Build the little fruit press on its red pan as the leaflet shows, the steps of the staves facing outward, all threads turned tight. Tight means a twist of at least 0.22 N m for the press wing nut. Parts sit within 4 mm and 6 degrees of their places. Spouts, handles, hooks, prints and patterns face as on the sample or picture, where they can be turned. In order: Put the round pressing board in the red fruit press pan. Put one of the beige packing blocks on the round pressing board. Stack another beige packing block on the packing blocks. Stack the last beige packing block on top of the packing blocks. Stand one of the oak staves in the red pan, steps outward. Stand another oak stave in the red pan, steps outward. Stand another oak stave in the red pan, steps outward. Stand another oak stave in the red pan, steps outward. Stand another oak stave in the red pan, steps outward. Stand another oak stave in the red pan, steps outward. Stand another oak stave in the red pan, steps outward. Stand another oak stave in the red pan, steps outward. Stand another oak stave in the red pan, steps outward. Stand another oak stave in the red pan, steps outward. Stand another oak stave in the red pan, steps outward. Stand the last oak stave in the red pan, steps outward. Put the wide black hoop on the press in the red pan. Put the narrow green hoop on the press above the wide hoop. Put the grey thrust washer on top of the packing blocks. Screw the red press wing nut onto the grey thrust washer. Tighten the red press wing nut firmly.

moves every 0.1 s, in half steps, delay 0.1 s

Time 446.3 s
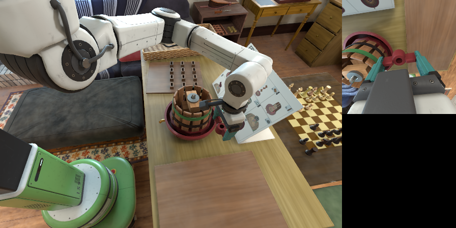C555 R546626321500600500523500403084e493563385

R441462598501486502500e391472543
R443460597501488502500e394468533
R444462596500488500500e392468526
R449470588500488500500e400472517
R456482574500490500500e416482509
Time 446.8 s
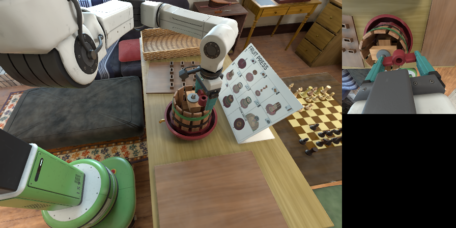C555 R531616348500600500533500406084e463556396

R473502545e452496501
R489518520e482506498
R498516504
hold
hold
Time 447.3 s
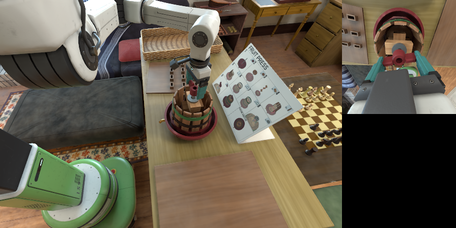C555 R524617358500600500537500407084e451555397

hold
hold
hold
R501498497
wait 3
R500504500
R503508501
